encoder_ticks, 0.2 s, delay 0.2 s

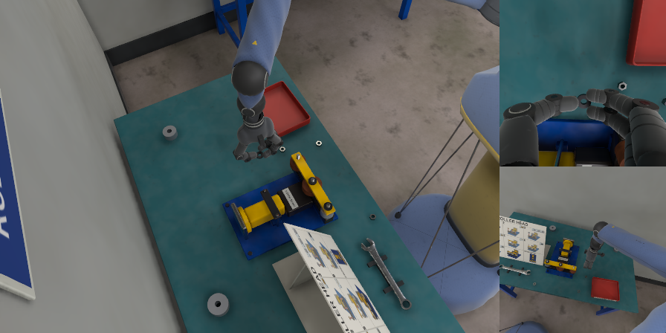R joints 104 48 -120 107 -69 4 -37, 722 -331 58, -1 1 -100, -100 -6 1, 12, tips 0 -18 159, 15 14 160, -15 18 160. Torso joints 751. Base. Camera 909 352 1182, -11 -50 -86, -93 35 -8
3227,2597,686,3264,1263,2088,1632,12,0,-18,159,15,14,160,-15,18,160,751,0,0,2048

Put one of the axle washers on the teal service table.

3181,2589,672,3241,1304,2050,1615,0,0,-15,157,15,13,159,-15,13,158,752,0,0,2048
